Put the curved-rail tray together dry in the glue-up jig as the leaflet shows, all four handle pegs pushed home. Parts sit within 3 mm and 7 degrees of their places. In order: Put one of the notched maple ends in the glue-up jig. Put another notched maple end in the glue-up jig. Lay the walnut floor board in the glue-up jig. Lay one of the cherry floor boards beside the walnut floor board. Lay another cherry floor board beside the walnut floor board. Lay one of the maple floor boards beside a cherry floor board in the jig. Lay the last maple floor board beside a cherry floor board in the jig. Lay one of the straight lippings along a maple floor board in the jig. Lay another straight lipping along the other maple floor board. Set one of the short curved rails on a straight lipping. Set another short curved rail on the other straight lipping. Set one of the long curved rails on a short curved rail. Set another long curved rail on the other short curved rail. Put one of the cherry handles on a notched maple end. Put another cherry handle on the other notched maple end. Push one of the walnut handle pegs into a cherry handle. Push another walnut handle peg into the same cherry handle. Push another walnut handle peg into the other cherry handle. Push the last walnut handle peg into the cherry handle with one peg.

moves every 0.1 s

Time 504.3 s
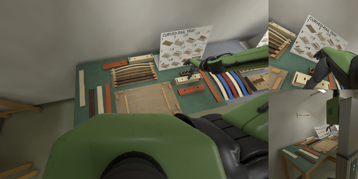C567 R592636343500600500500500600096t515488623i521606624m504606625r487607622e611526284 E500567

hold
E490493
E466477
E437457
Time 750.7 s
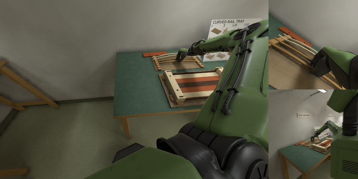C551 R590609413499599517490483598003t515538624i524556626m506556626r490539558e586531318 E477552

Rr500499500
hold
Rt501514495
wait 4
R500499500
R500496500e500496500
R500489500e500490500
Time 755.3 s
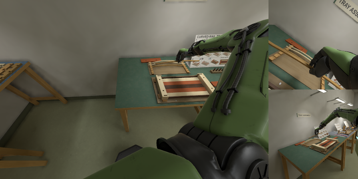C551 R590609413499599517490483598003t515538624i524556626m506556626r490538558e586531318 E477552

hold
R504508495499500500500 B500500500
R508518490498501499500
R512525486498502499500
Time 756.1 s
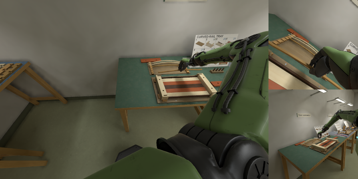C551 R598626403503599511493489599003t515538624i524556626m506556626r490538558e591537316 E477552

R507513491498501499500
R503505496
hold
hold
hold
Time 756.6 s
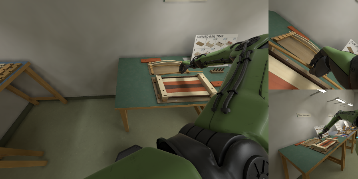C551 R600628401503599510494490599003t515538624i524556626m506556626r490538558e592539315 E477552

hold
R500501500
R500505500e500506500
R500509500e500510500
R500507500e500508500
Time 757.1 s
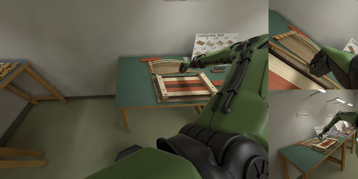C551 R600628401503599510494490599003t515538624i524556626m506556626r490538558e592538315 E477552

hold
hold
hold
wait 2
R500500500500499500500
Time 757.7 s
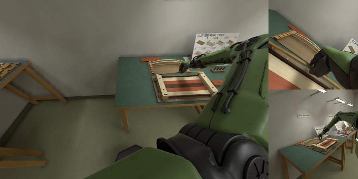C551 R600628401503599510494490599003t515538624i524556626m506556626r490538558e592539315 E477552

R499500499
R499500499501499499500
R499500499
R500500499500499500500
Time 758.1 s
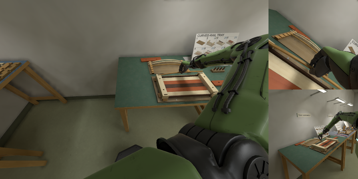C551 R600628401504599511493490599003t515538624i524556626m506556626r490538558e593539315 E477552

R500500498
hold
hold
R499500501
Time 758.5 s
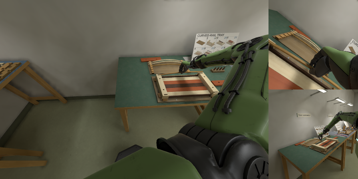C551 R600628401504599510492490599003t515538624i524556626m506556625r490538558e593539314 E477552

hold
hold
R500500500500500500500
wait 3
R500504500e499504501
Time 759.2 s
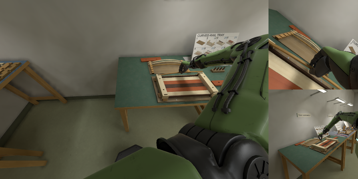C551 R600629401504599510492490599003t515538624i524556626m506556625r490538558e593539315 E477552

R500508500e499508500
R500509501e499509500
hold
hold
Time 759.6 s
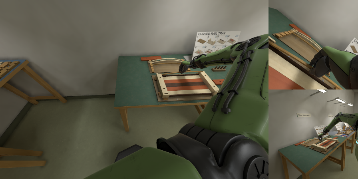C551 R600628401504599510492490599003t515538624i524556626m506556626r490538558e592539315 E477552

hold
hold
hold
R499500499
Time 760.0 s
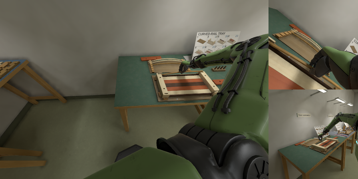C551 R600628401504599510492490599003t515538624i524556626m506556625r490538558e593539315 E477552

R498499499500501501500
R498500499
hold
R499502499
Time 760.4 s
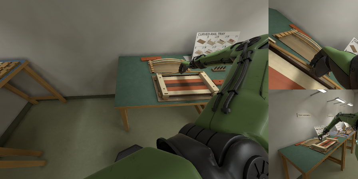C551 R599629401504599510493490599003t515538624i524556626m506556626r490538558e593539315 E477552

hold
R499502499500501501500
R499502498
R500502498
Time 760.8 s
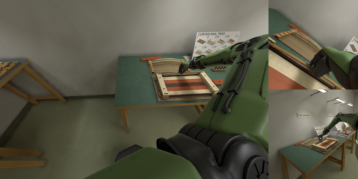C551 R599629400503599510495490599003t514538624i524556626m506556626r490538558e593539315 E477552

R500501498500500501500
R499501498
hold
R499501499500500499500
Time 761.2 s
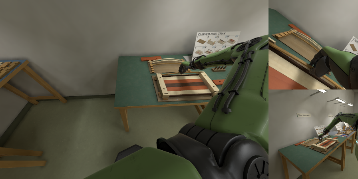C551 R599630400503599510495490599003t514538624i524556626m506557626r490538558e593539314 E477552

R499501500500499499500
hold
hold
hold
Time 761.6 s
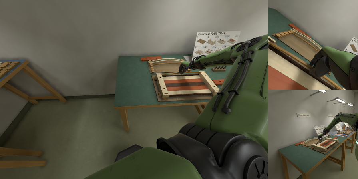C551 R599629400503599510494490599003t514538624i524556626m506557626r490538558e593539315 E477552

R499500499
R499503499
R499506499
R499507500
hold
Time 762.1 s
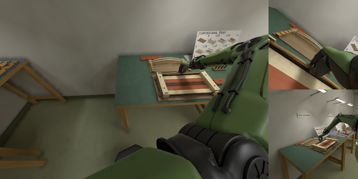C551 R599629400503599510494490599003t514538624i524556626m506557626r490538558e593539314 E477552

hold
hold
R499500499
hold
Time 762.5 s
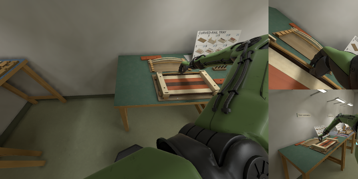C551 R599629400503599510494490599003t514538624i524556626m506557626r490538558e593539315 E477552

Rt501508497i499495498m500496498
Rt500501500i500499500m500499500
Rt500499500i500501500m500501500
Rt500498500i500502500m500502500
Rt500497500i500503500m500503500
